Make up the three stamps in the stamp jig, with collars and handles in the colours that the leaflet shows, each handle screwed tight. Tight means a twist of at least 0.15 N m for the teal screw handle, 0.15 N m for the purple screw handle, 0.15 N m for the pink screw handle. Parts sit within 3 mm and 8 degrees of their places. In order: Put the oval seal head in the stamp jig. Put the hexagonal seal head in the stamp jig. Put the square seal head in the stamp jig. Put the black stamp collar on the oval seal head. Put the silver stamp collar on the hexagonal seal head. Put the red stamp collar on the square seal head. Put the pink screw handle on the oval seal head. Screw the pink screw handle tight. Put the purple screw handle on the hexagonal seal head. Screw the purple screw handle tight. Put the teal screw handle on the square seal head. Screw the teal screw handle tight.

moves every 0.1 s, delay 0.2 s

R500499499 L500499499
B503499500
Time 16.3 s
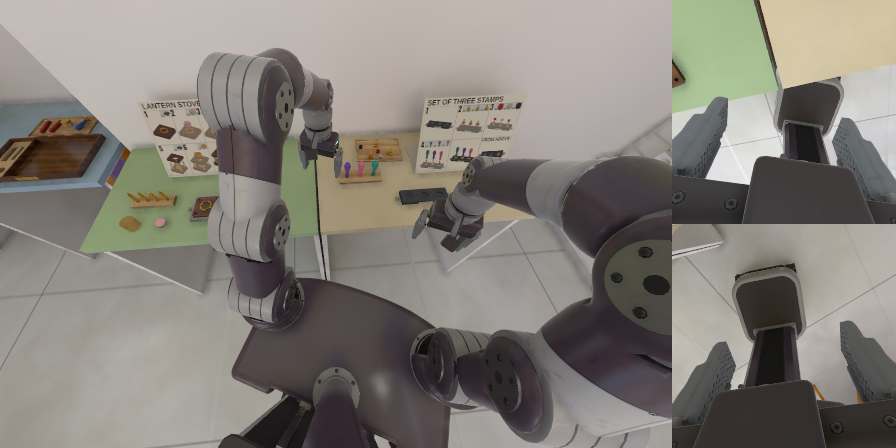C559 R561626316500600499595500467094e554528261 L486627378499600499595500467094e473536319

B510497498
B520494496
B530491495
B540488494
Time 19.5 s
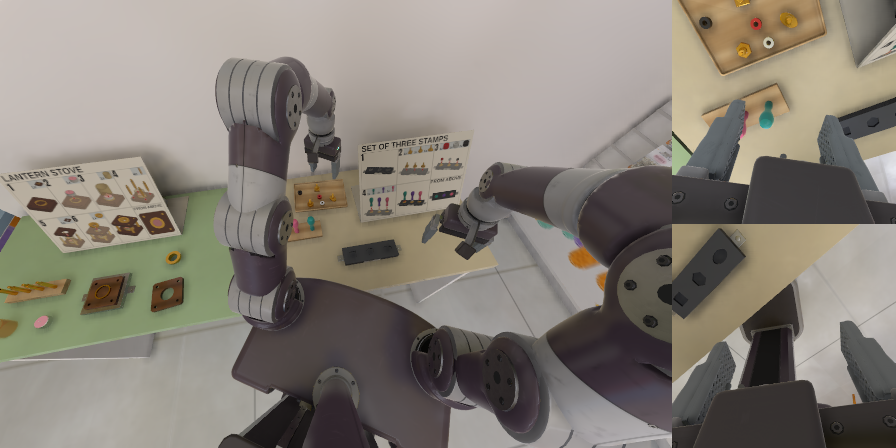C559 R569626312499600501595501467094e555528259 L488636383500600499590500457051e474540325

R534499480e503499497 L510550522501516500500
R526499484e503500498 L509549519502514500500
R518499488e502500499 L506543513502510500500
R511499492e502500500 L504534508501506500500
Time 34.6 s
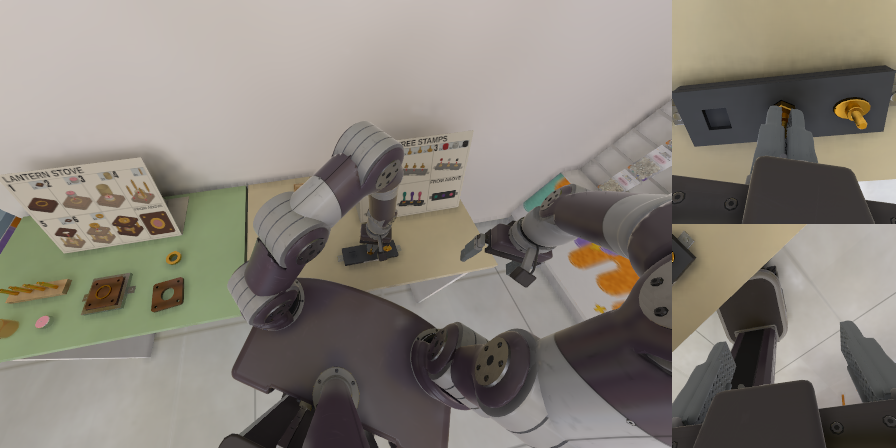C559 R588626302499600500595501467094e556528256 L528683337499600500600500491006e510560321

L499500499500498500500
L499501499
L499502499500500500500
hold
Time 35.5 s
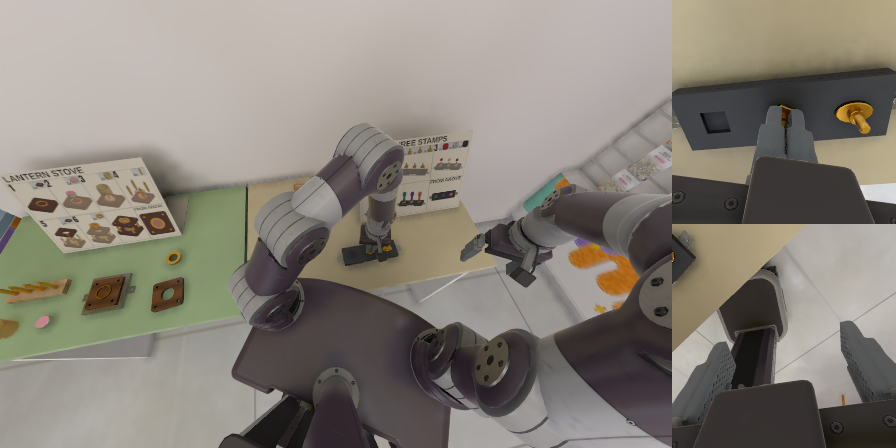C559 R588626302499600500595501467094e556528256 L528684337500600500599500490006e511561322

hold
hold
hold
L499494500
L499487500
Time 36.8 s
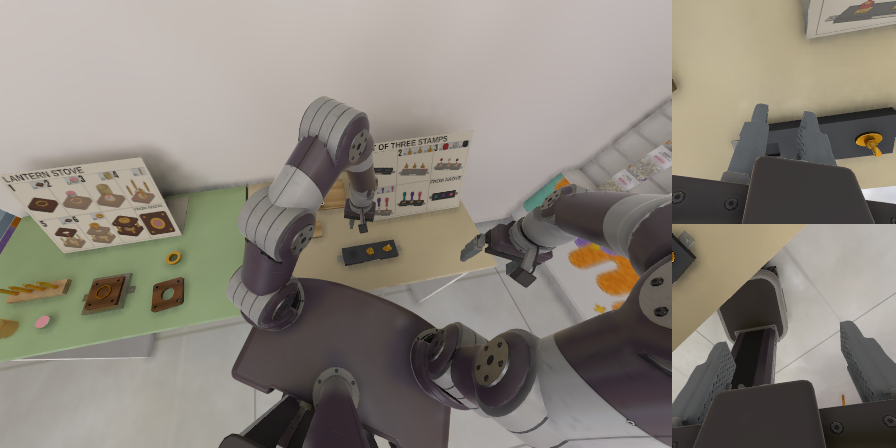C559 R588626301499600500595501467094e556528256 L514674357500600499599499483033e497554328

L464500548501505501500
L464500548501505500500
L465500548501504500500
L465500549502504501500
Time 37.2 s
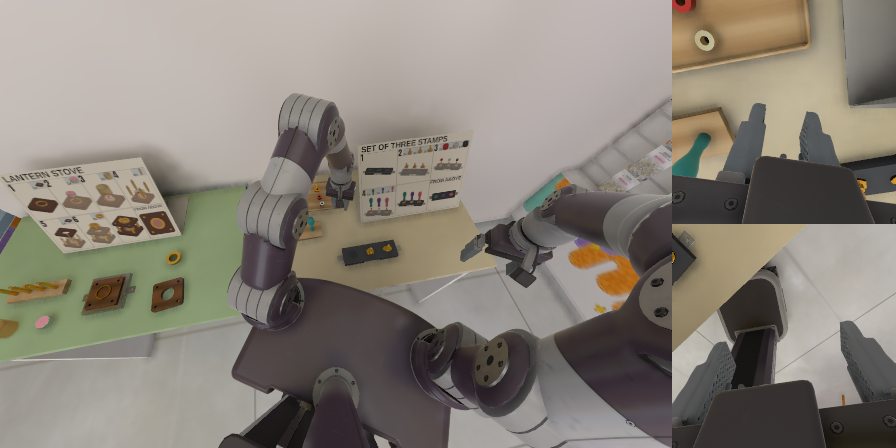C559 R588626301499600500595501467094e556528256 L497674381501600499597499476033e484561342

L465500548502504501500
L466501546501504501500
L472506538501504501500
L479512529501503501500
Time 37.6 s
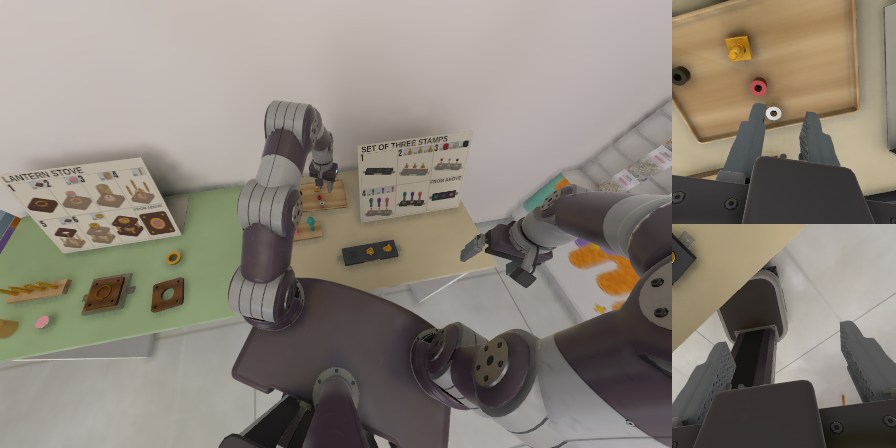C559 R588626301500600500595501467094e556528256 L482674402501600499595499470033e475570351

L487514517
L494512507
L499507502
L500503500
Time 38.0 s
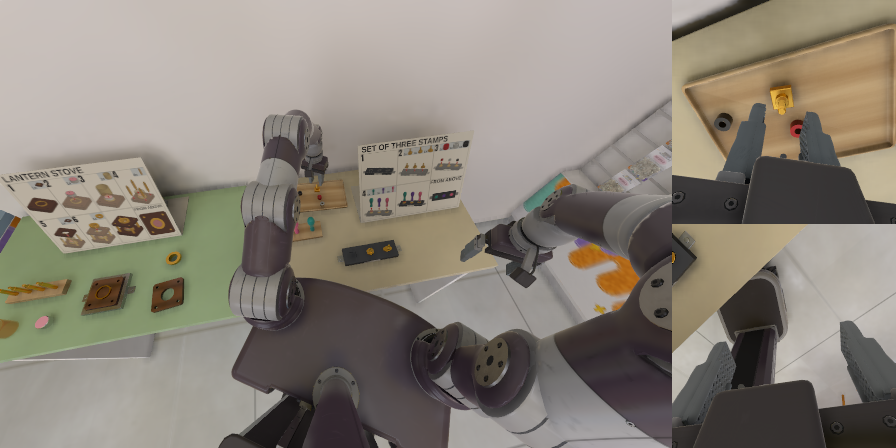C559 R588626301500600500595500467094e556528255 L476679410500600499595500467033e471579355

L500500499
hold
L500499499500501500493
L500501499
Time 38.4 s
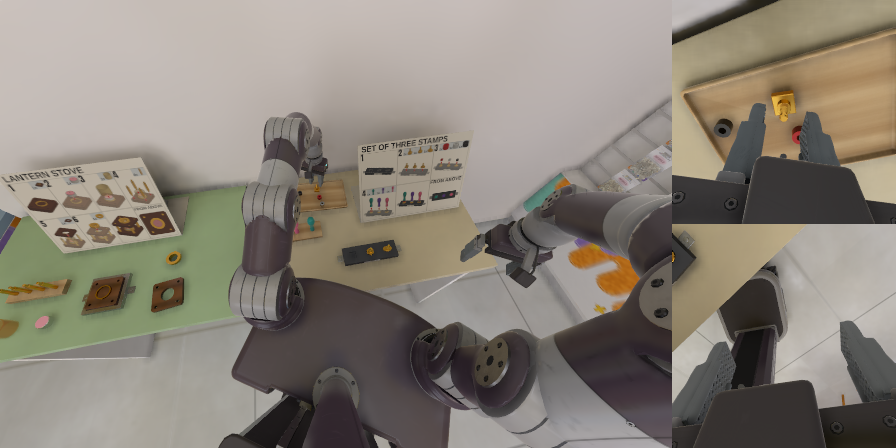C559 R588626301500600500595501467094e556528255 L476680410500600500595500467033e471580356

L500505500501500500497
L500509500
L500512499
L500510499
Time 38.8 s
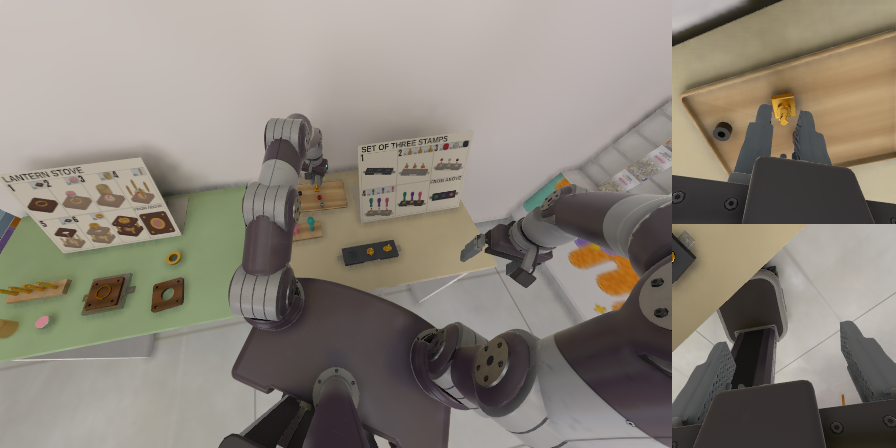C559 R588626301500600500595501467094e556528256 L476683411500600500594500467022e471582356

L500506500
L500503499
L500501499500500500478
hold
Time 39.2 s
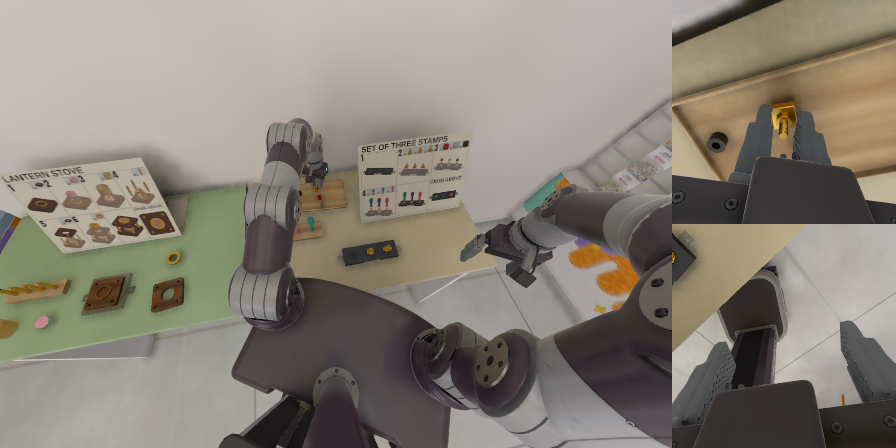C559 R588626301500600500595500467094e556528255 L476686411500600500594500467022e472584357

hold
hold
hold
L500493499
L500485498
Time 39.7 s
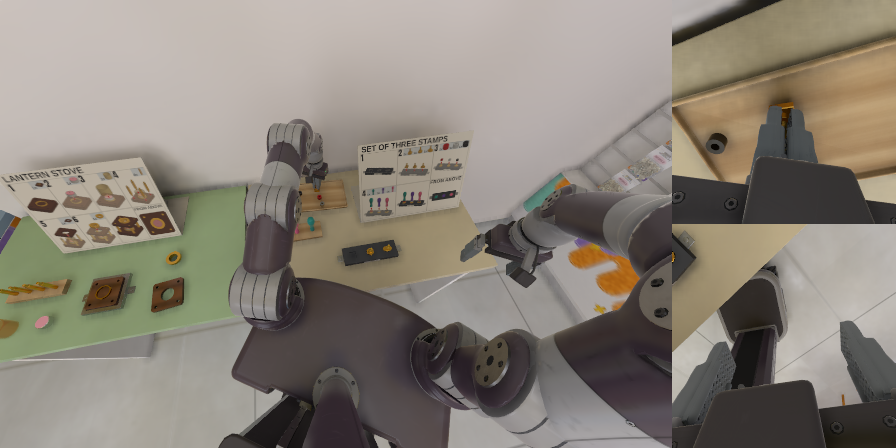C559 R588626301500600500595500467094e556528255 L476686411500600500594500467006e472585357

L505479488
L512476474500498500500
L518482459499497500500
L523491449499497500500
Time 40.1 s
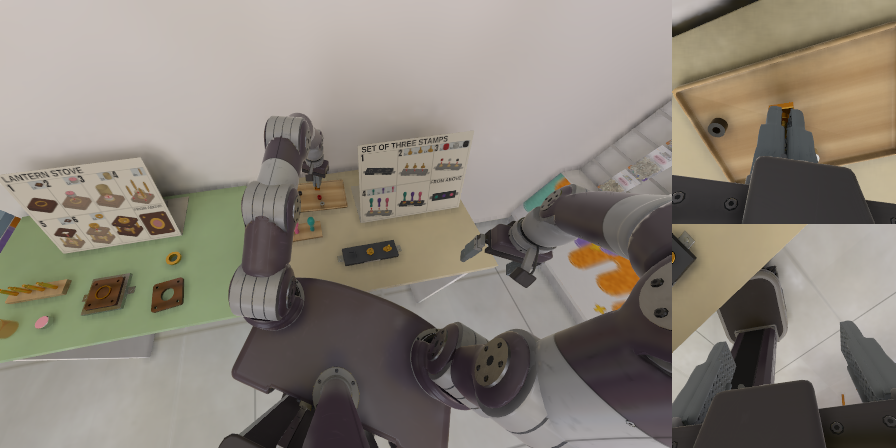C559 R588626301500600500595500467094e556528255 L479679405500600501595501468006e473575353

L526497444499496500500
L526499442499496499500
L526500442499497499500
L525500442499497500500
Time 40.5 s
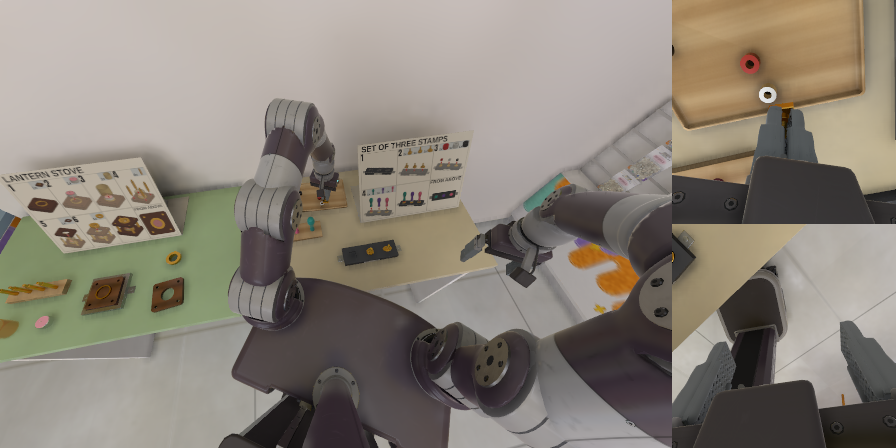C559 R588626301500600500595500467094e556528256 L489677383500600501596501473006e480562343

L525499442499496500500
L526499442498496499500
L526499443498496499500
L525500445499496499500
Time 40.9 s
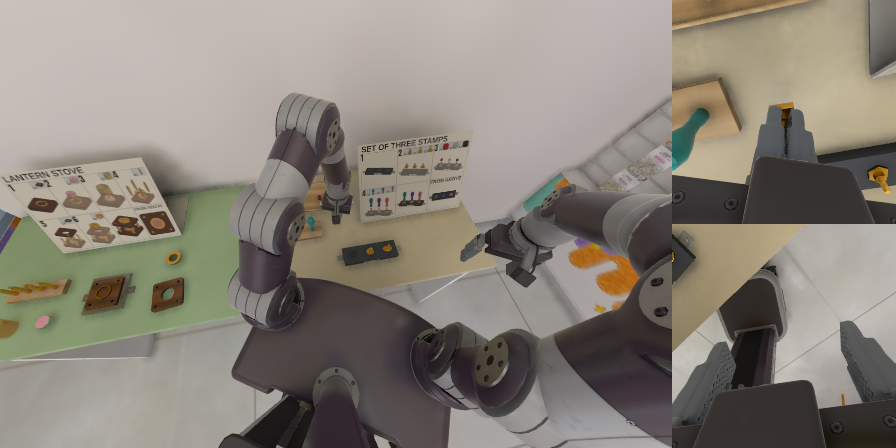C559 R588626301500600500595500467094e556528256 L501677358500600501598501478006e489555332

L521502451499497499500
L517503460499498500500
L511506473
L505509486499499499500
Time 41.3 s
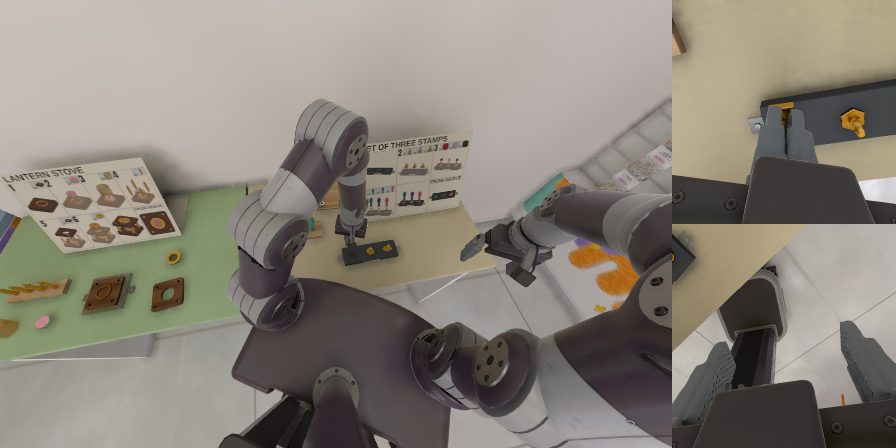C559 R588626302500600500595500467094e556528256 L510677340500600501598500483006e496553324

L501507494
hold
hold
hold
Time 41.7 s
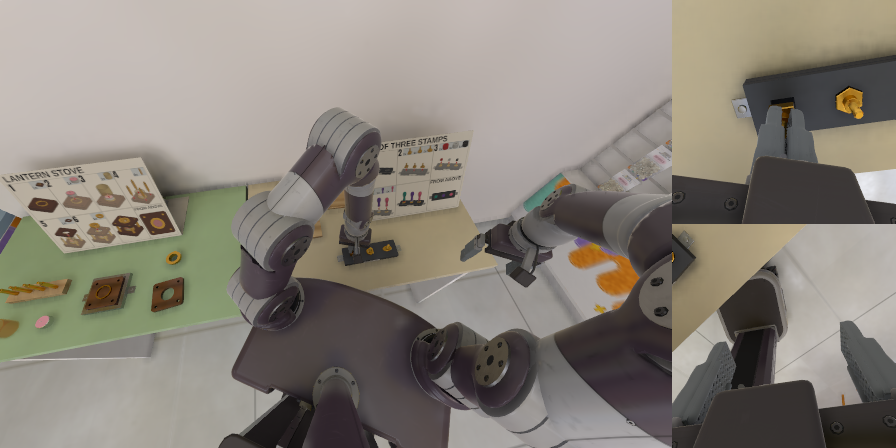C559 R588626301500600500595501467094e556528256 L512680334500600500599500484006e501555322

L500500499
L500502499
L500504499
L500505499
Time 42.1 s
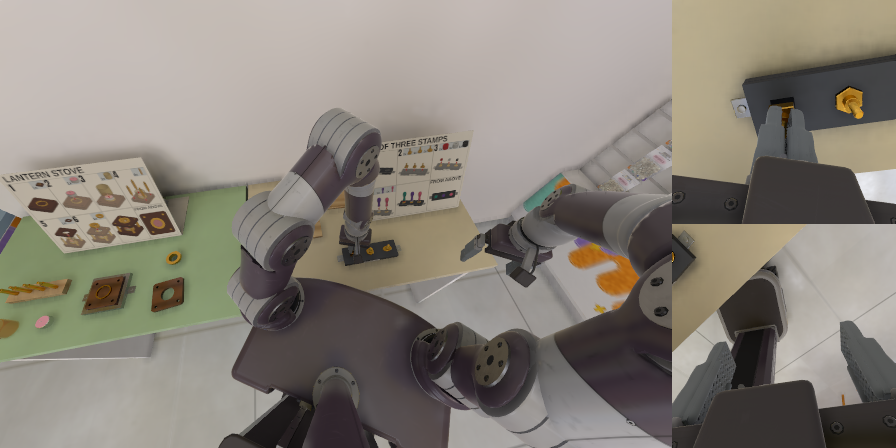C559 R588626302500600500595501467094e556528256 L512681334500600500599500484006e501555322

L500505499
L500503499500501500500
L499501499
L499500499500498500500
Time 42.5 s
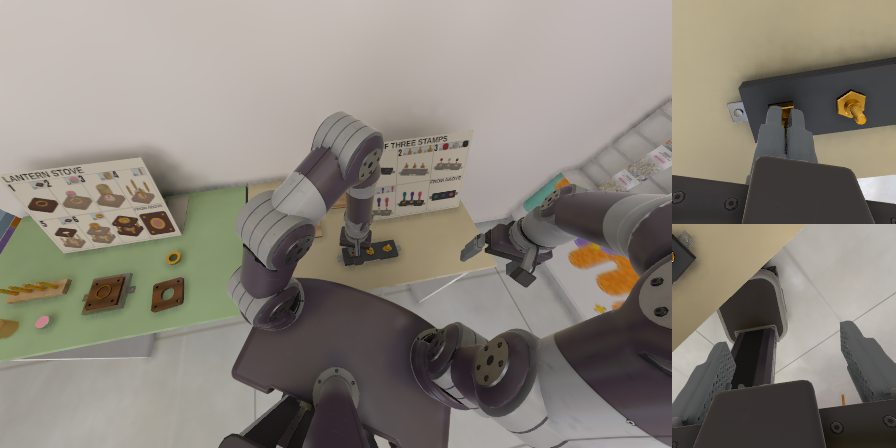C559 R588626302500600500595501467094e556528256 L513683334500600500599500483006e503557323

L499500499
L499500499500502500500
hold
L499500499500499500500
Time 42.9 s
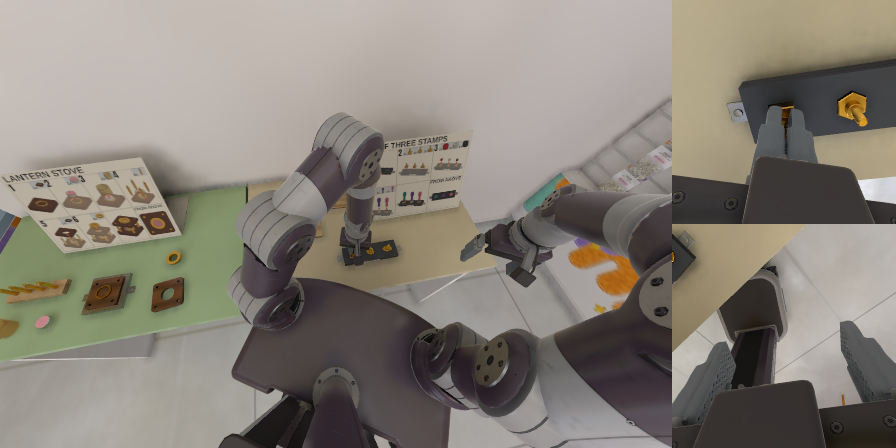C559 R588626302500600500595501467094e556528256 L513683334500600500599500484006e503558323

L499501499500497500500
L500502499500499500500
L500502499500501500500
hold
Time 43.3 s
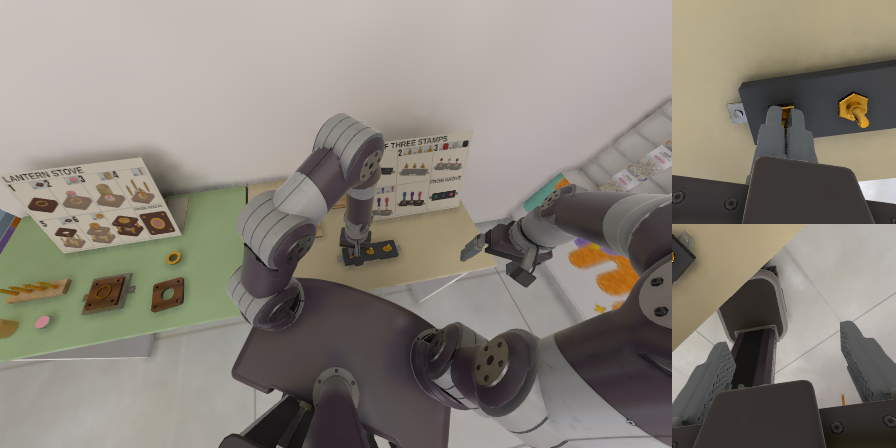C559 R588626302500600500595501467094e556528256 L512684334500600500599500485006e503558323

hold
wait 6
L499499500500500500516
L499498500
L500492499
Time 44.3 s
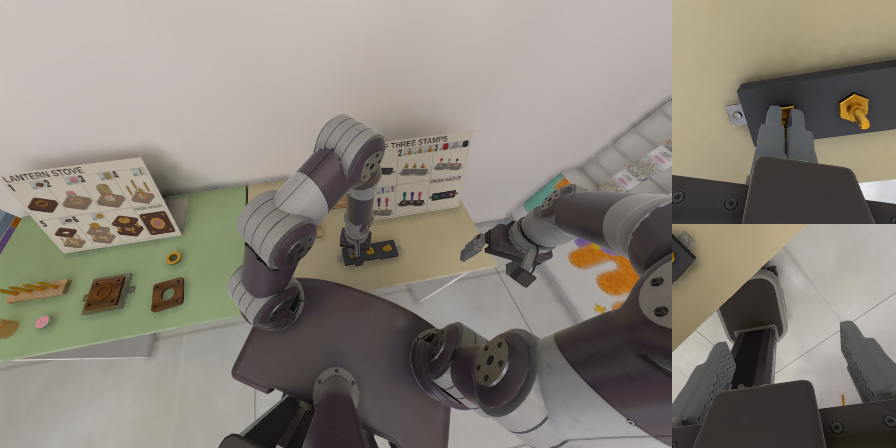C559 R588626301500600500595501467094e556528256 L513684334500600500599500484009e503559323

L498485500500501500500
L492478508500504500500
L485476519500509500500
L475483531500515500500
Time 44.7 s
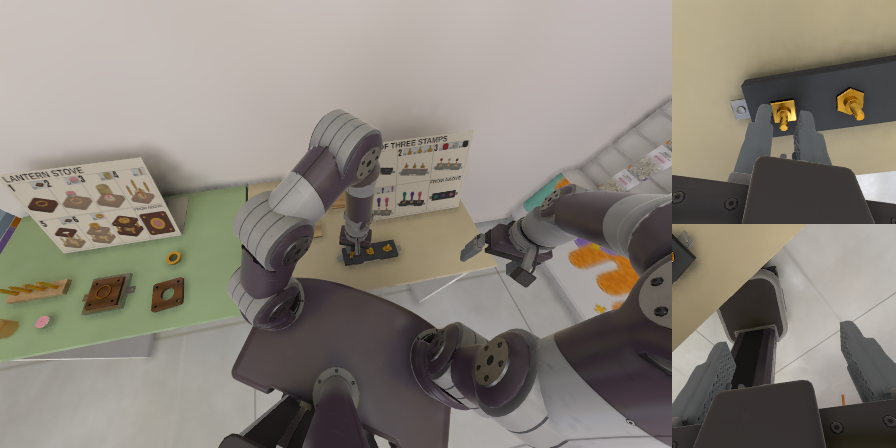C559 R588626302499600500595501467094e556528256 L511678336500600500598500481022e499554322

L468492542500520500503
L464498547500522501500
L463500547501522501503
L462500547501522501500
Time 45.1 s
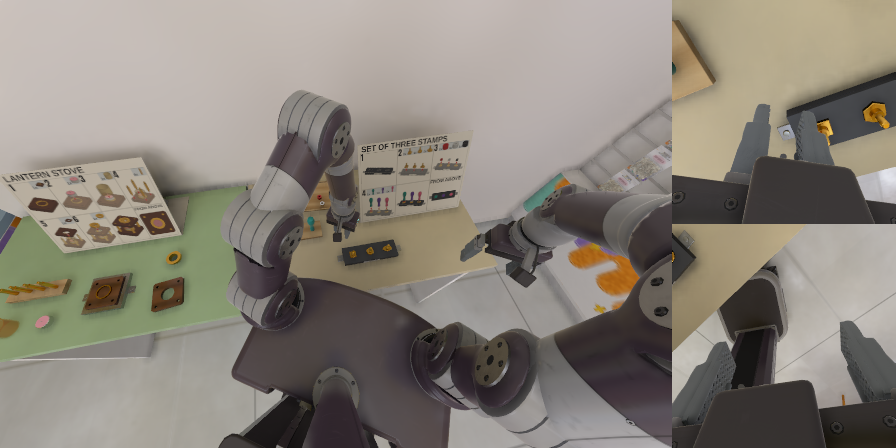C559 R588626302499600500595501467094e556528256 L499674352501600499589499455025e487552329

L462499547501523501500
L463499547502523501500
L463500547502522502500
L463500547501522502500
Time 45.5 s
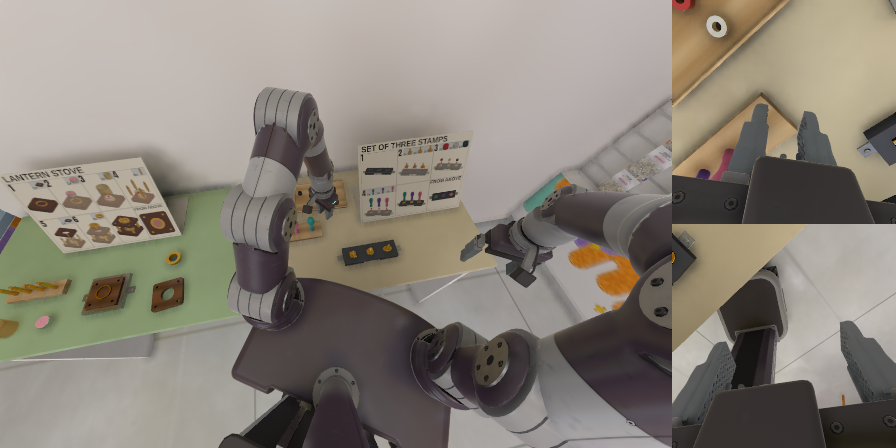C559 R588626301499600500595501467094e556528256 L485674370501600499572498431029e478555336

L463500547501523501500
L464500546501522501500
L466501543501520501500
L472507534502517501500
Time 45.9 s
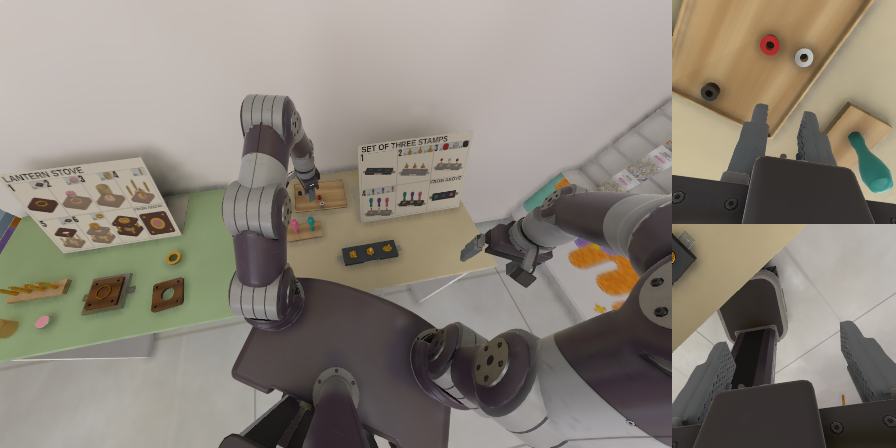C559 R588626301499600500595501467094e556528256 L467674393501600499541499409029e466564347

L480514524502512501500
L489514513501507501500
L496511505
L499506501
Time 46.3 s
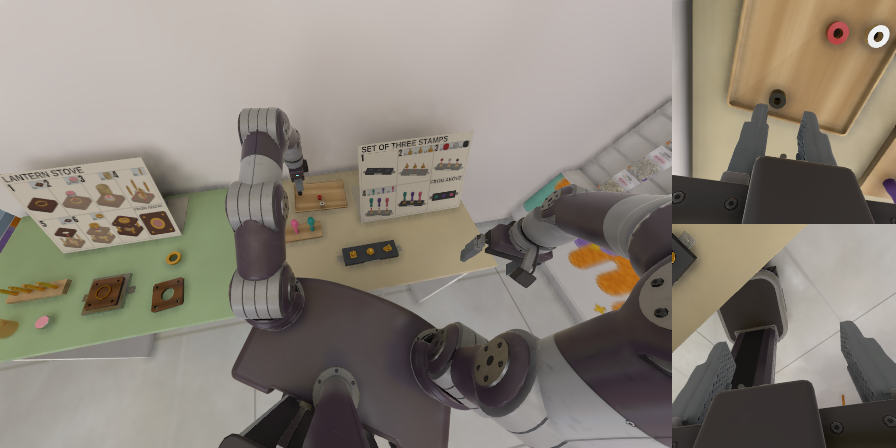C559 R588626301500600500595500467094e556528255 L459679404500600499523499403029e461574353

L500501499501500500500
L500499499
hold
L500500499
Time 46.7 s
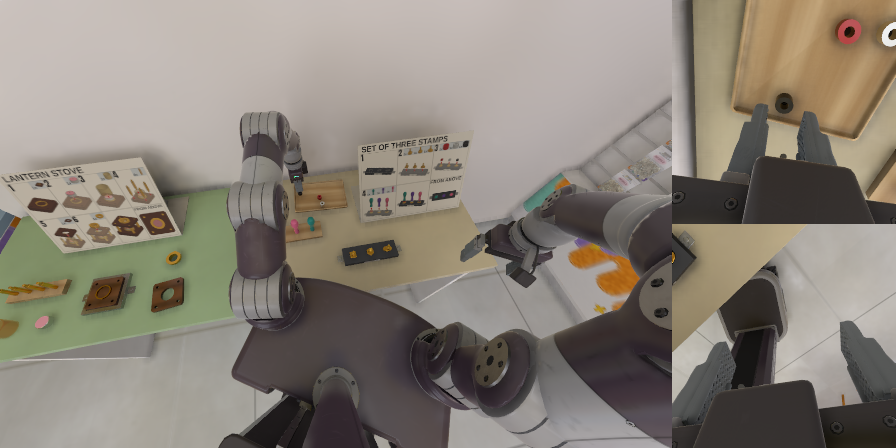C559 R588626301500600500595500467094e556528256 L458680404500600500522500402029e461575354

L500505499
L500511499
L501517499
L501521499
L501517499
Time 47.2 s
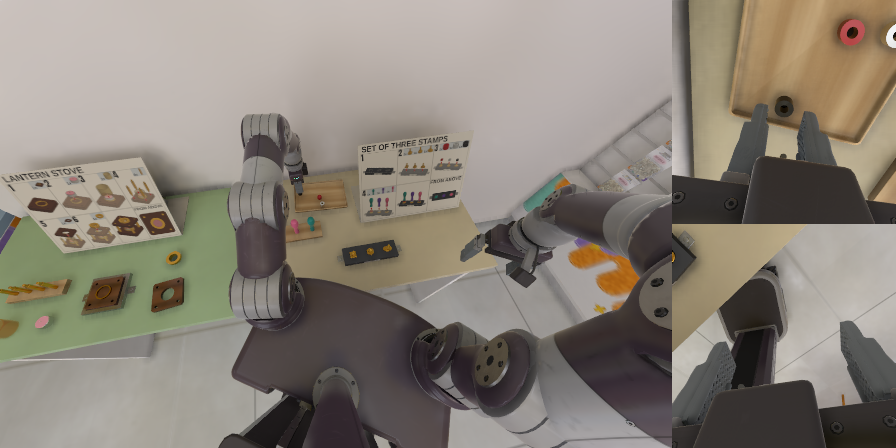C559 R588626301500600500595500467094e556528256 L458684405500600500522500402029e461579355

L501509499
L500503499
L500501498500500500484
hold
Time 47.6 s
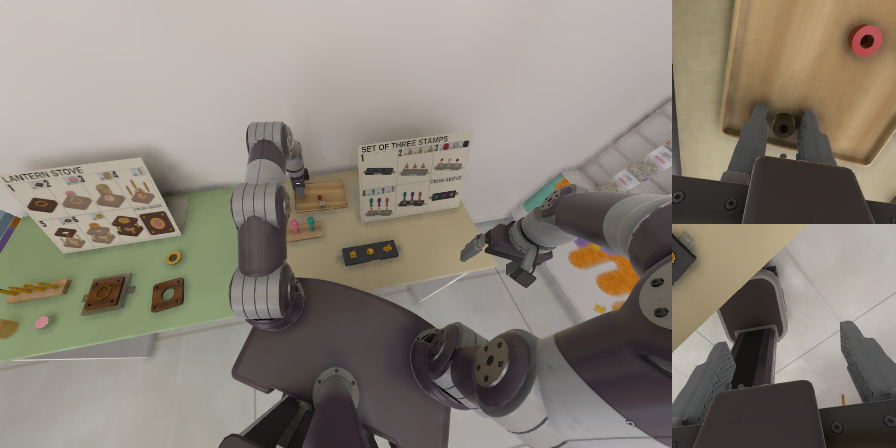C559 R588626301500600500595500467094e556528255 L459691404500600500522500402029e461583356

hold
hold
L500498499501500500495
L500491499
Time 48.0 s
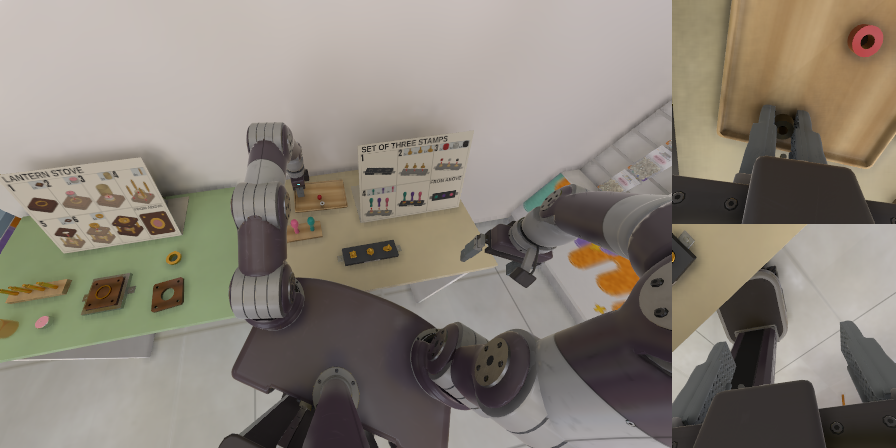C559 R588626301500600500595500467094e556528256 L459691404500600500522500402017e461583356

L501481498500499500500
L507468494500498500500
L515461488499496500500
L529469477499493500500
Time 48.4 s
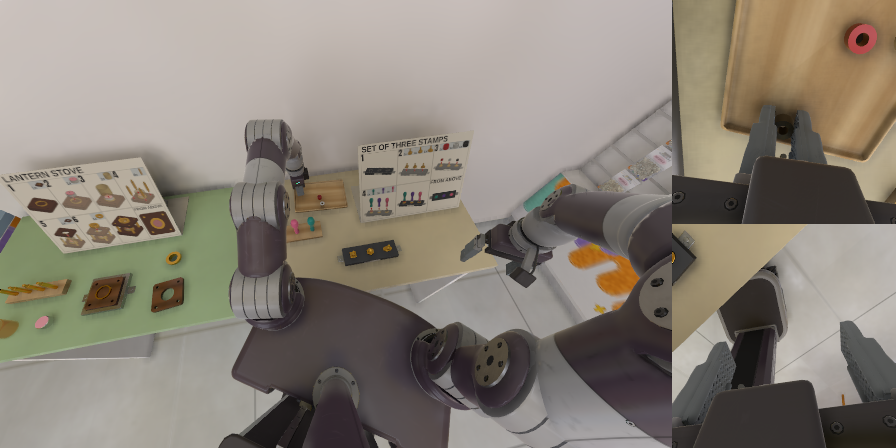C559 R588626301500600500595500467094e556528255 L459687404500600501523501403017e461580355

L541482468499490500500
L548492464499488500500
L550497462499487499500
L550499461499487499500
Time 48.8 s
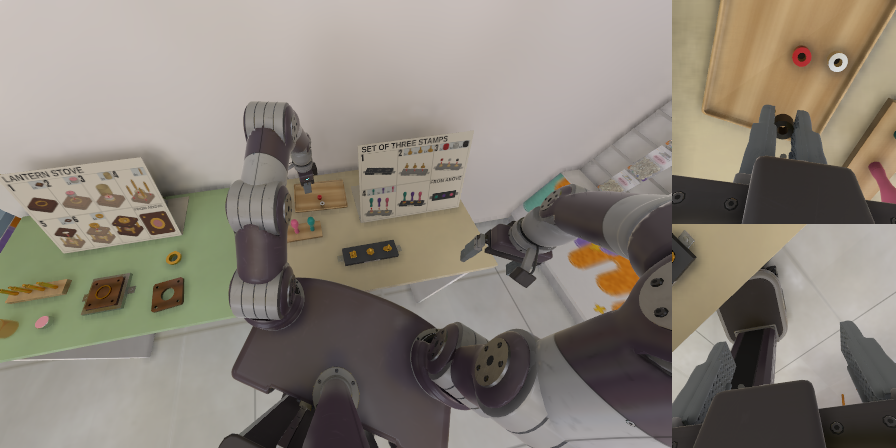C559 R588626301500600500595500467094e556528256 L470675396499600501533501406017e468566348

L549500461499487499500
L550500461499487499500
L550499461499487499500
L550499461499487499500
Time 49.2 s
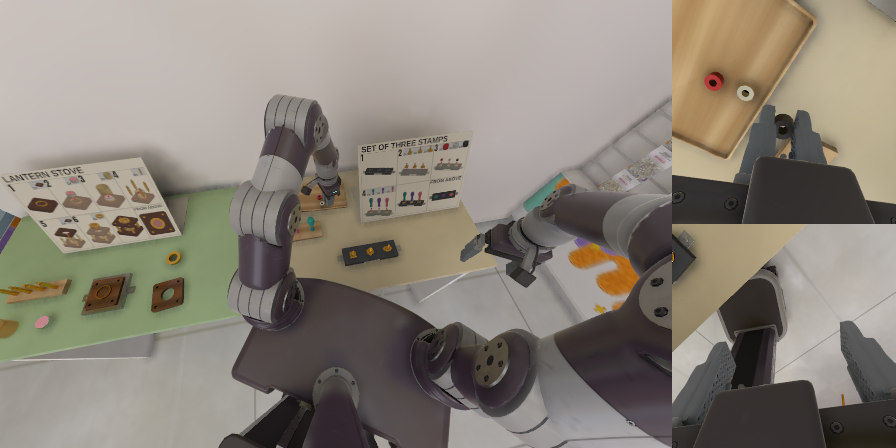C559 R588626301500600500595500467094e556528256 L495674378499600500553501415017e485559339

L550500461500487498500
L550500461499487498500
L550499461499487499500
L549499462499488499500
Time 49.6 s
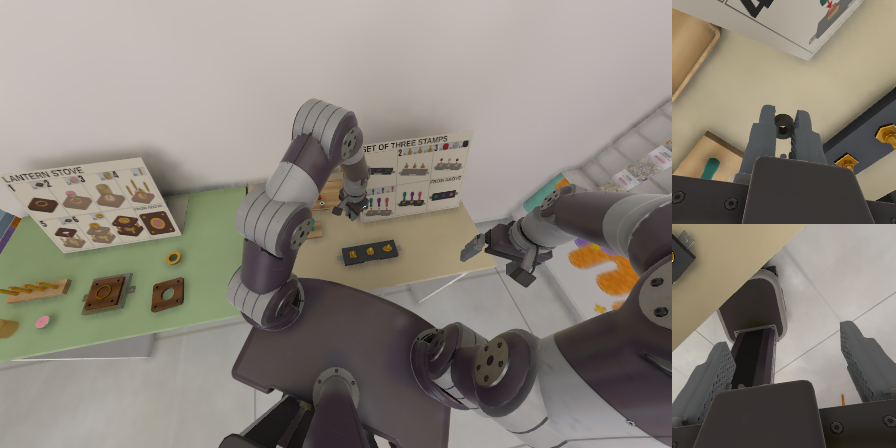C559 R588626301500600500595500467094e556528256 L517674361499600501569501428017e499558329

L547500463499488499500
L540502468499490499500
L532504475499492498500
L519507484500495498500
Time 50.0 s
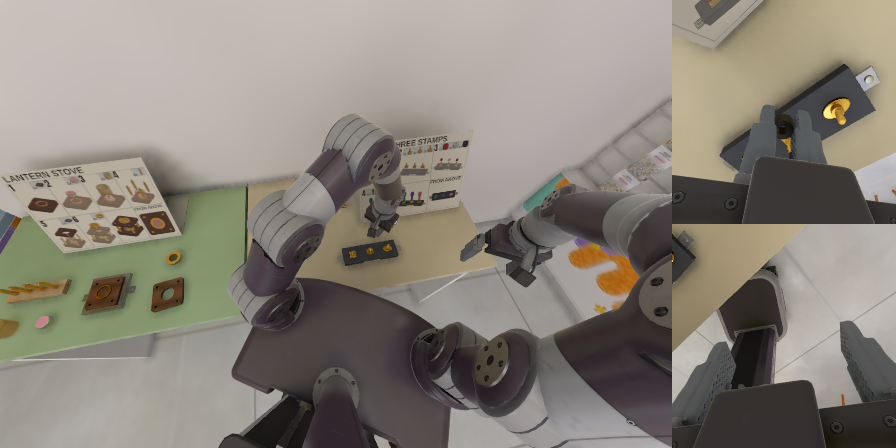C559 R588626302500600500595500467094e556528256 L537674346499600501581501442017e510559320

L508508493500498499500
L502505498
L500501499
hold
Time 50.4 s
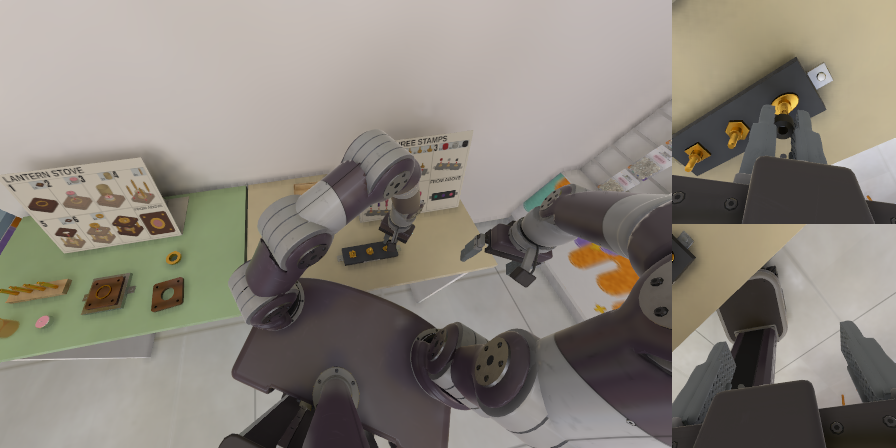C559 R588626302499600500595501467094e556528256 L545678341500600500585500447017e514562318

hold
L499501499
L498503498
L498504498
L498504498
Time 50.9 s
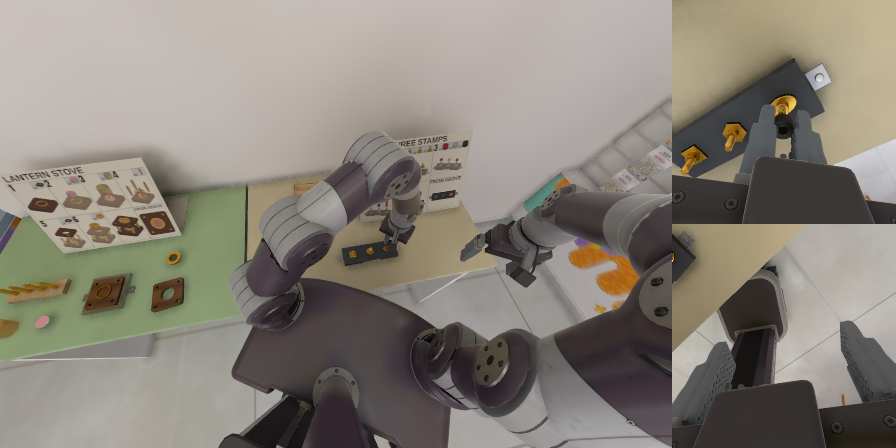C559 R588626302499600500595501467094e556528256 L545678341500600500585500447017e515562318

L499504499
L499504499
L499504499
L499505499
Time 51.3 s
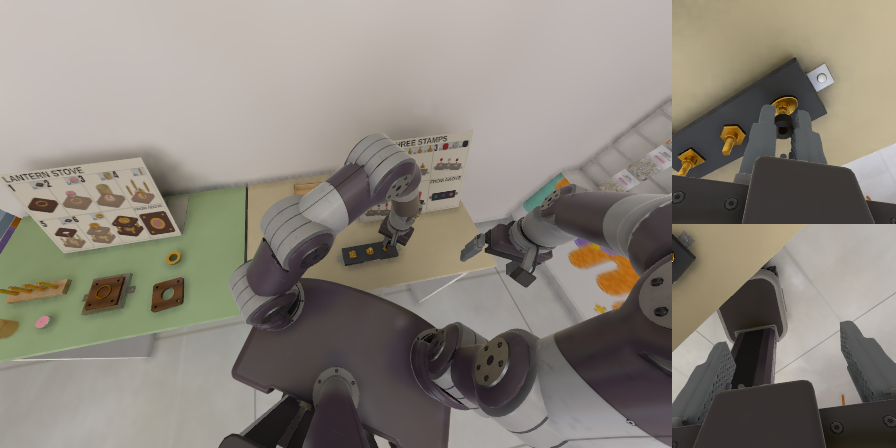C559 R588626302499600500595501467094e556528256 L544680340500600500585500447017e515563318

L499505499
L499505499
L499505500
L499503500
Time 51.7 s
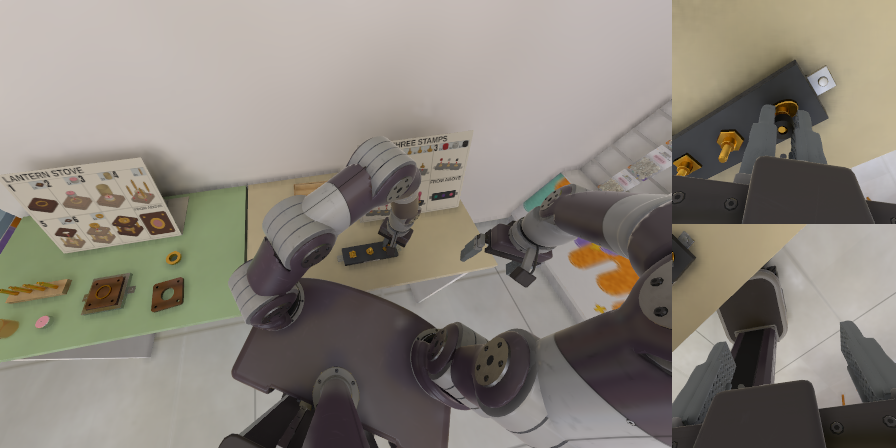C559 R588626302499600500595501467094e556528256 L545683340500600500585500447017e516566319

hold
hold
L499499499500500500514
L499499499500500500512
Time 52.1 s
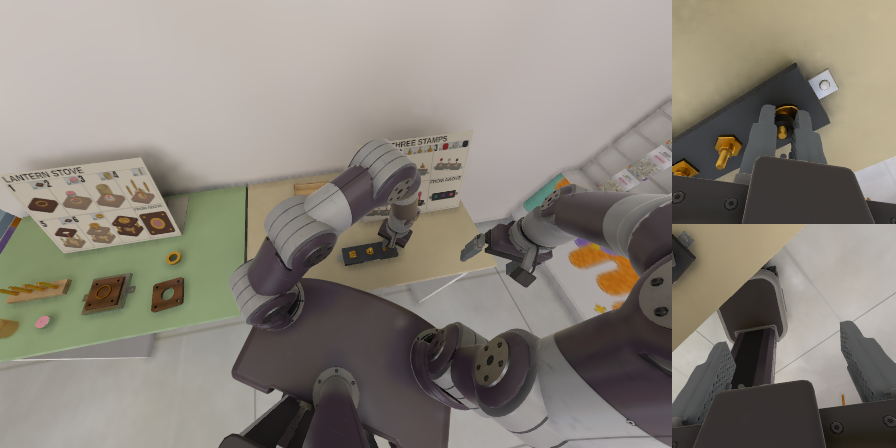C559 R588626302499600500595501467094e556528256 L544684340500600500585500447017e516566319

hold
hold
L499498499
L499491499
L496484502500499500500
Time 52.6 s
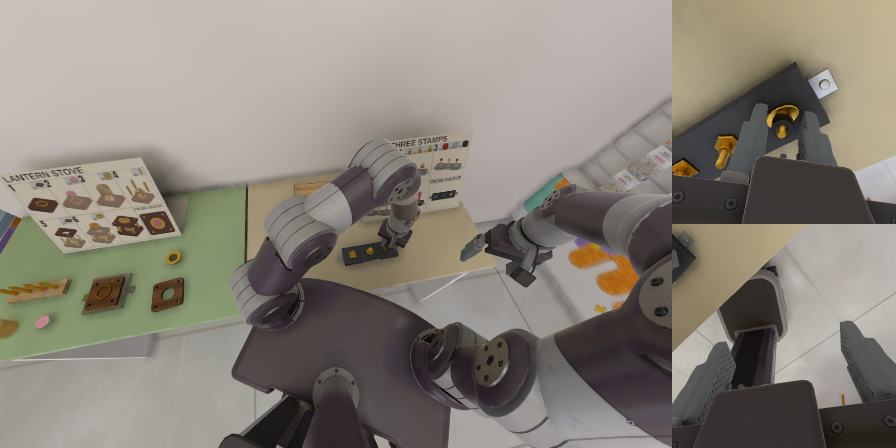C559 R588626302499600500595501467094e556528256 L544684340500600500585500447029e517566319

L487483509500497500500
L477485518500496500500
L465491528500494500500
L457496535500492500500
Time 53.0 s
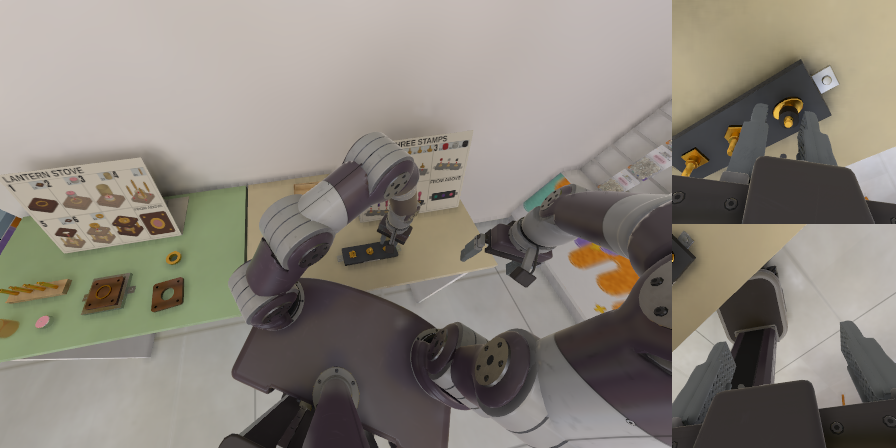C559 R588626302499600500595501467094e556528256 L542679342500600500586500449029e513562319

L453499538500491500500
L453499539501491501500
L453500538501491501500
L454500538501491501500
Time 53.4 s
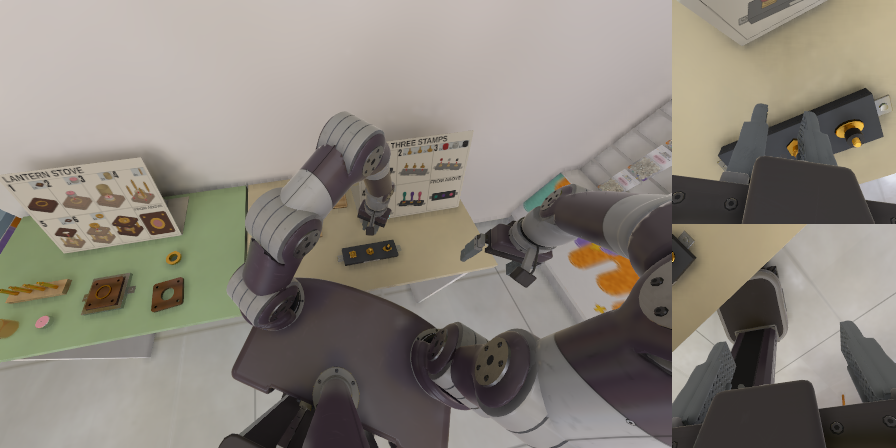C559 R588626301499600500595501467094e556528256 L525677356501600499591499458029e502560328

L453499538501491501500
L453499538500491501500
L454500537500491501500
L457500535501491501500
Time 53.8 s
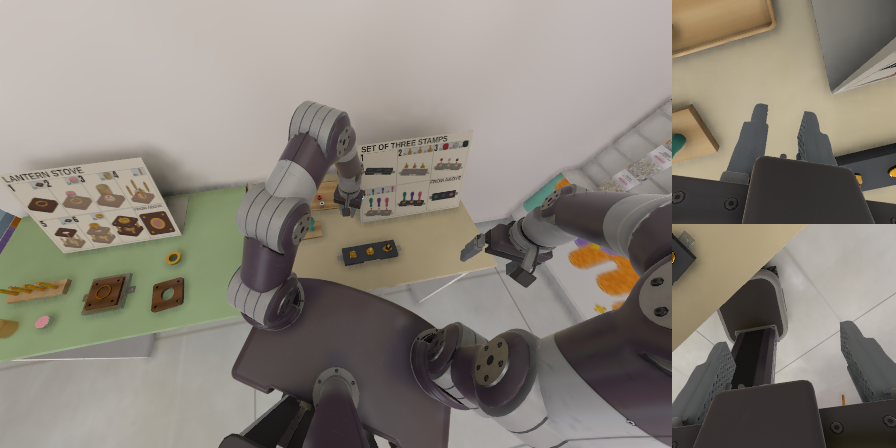C559 R588626301499600500595501467094e556528256 L503677374501600499596499473029e486562340

L464502529501493501500
L473505522501495501500
L483507514501497501500
L492507506
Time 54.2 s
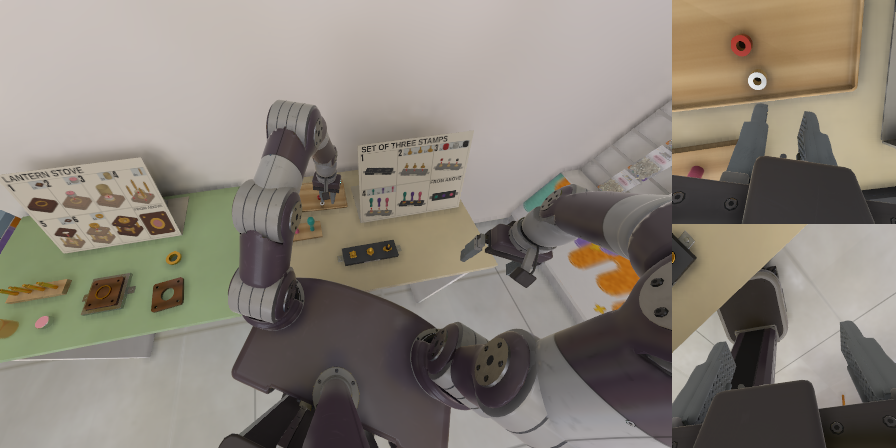C559 R588626301500600500595501467094e556528256 L486678388501600499599499484029e477566346

L497504502
hold
hold
L500500499
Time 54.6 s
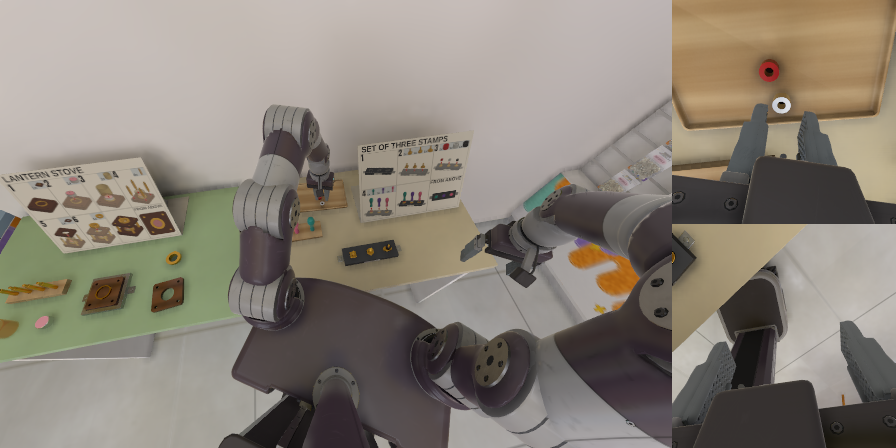C559 R588626301500600500595501467094e556528256 L483680391500600500599500486029e476569348

L499505499
L499511499
L499518500
L498522500
L499517499
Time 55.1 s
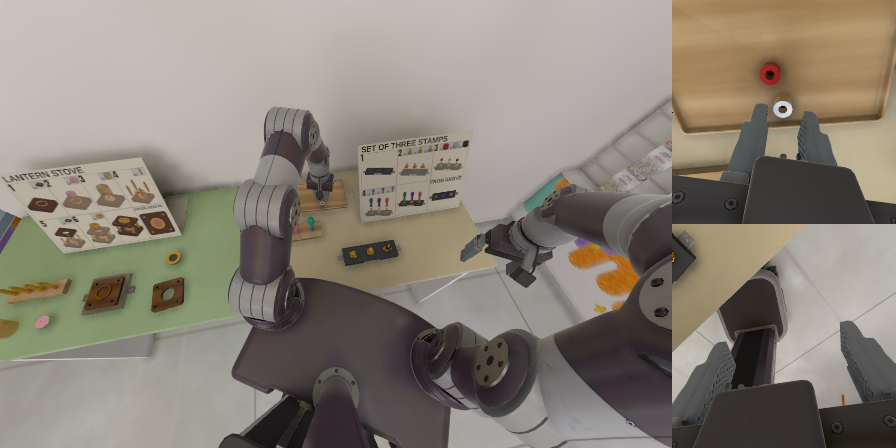C559 R588626301500600500595501467094e556528256 L482684391500600500599500486029e476572350

L500509499501499500500
L500504499
L500501499501500500483
hold
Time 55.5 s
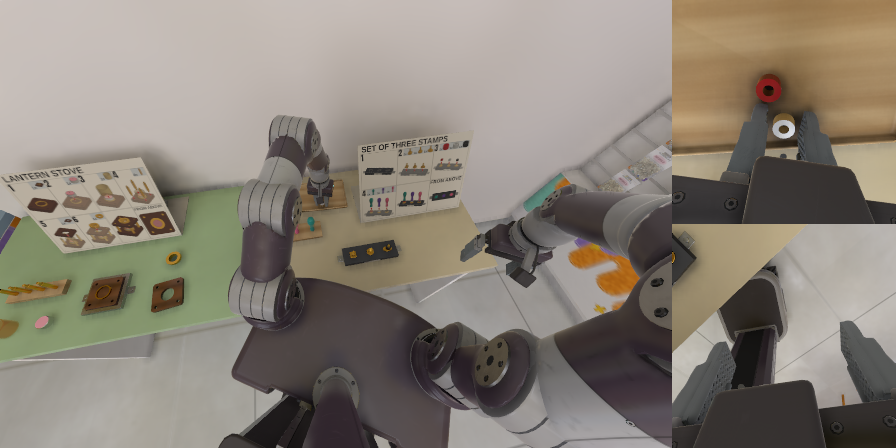C559 R588626301500600500595500467094e556528255 L482691391500600500599500487029e476577351

hold
hold
L499497499
L499491499
L501484498
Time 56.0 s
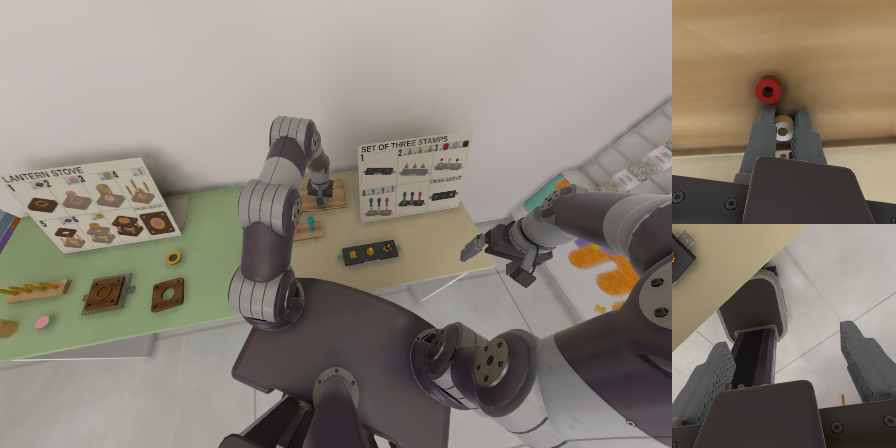C559 R588626301500600500595501467094e556528256 L482691391500600501599500487017e476576351

L504472494
L509463489499501500500
L518468477499503500500
L527478467499504500500
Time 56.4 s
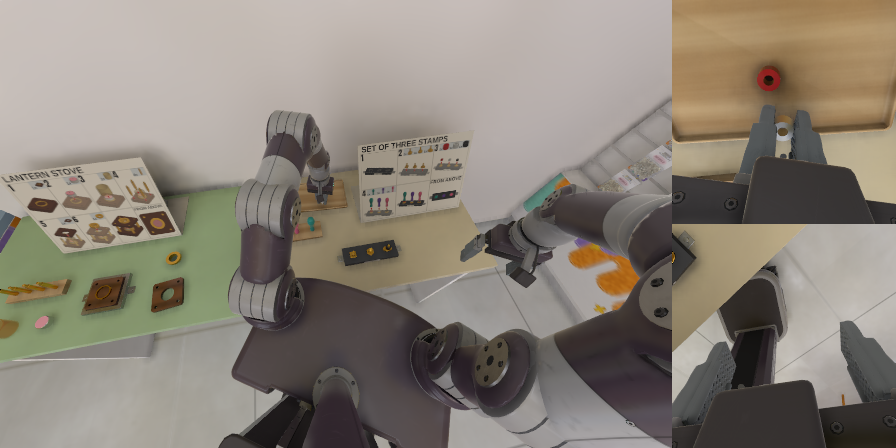C559 R588626301500600500595500467094e556528255 L483682390500600501599500486017e477567346

Re500501500 L534489460499504500500e521480482
L537497456499504499500
L537500455499505499500
L537500454499505500500
